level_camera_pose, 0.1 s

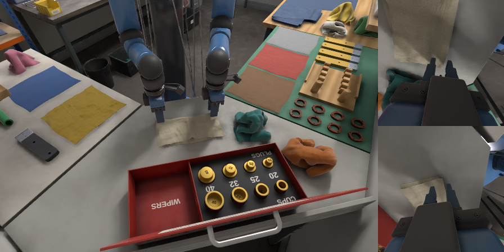R -124 584 534, 0 100 -1, -19 1 98, 28. L 86 595 572, 0 100 -1, -18 1 98, 28. Base. Camera 625, -1 77 64, 100 2 0
R469646384500600499481501598028 L521649393500600499482501598028 B500500500

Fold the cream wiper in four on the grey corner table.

R469649384500600499482501598028 L521651393500600499482501598028
